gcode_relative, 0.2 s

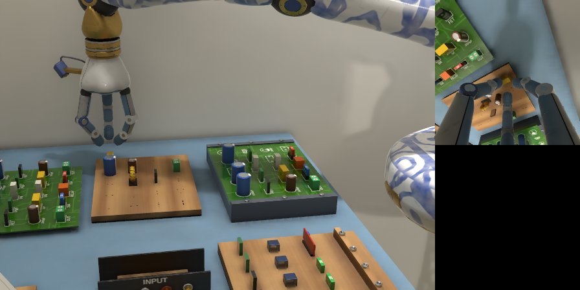R 686 -164 65, 1 0 -100, -84 -54 0, 21, tips 0 -19 147, 16 9 146, -16 9 146. Base. Camera 604 848 455, -11 -92 -38, -99 11 1

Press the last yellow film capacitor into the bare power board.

G91 G1 X0.1 Y0.0 Z-1.7 A0.0 B0.0 C0.0 S21.0
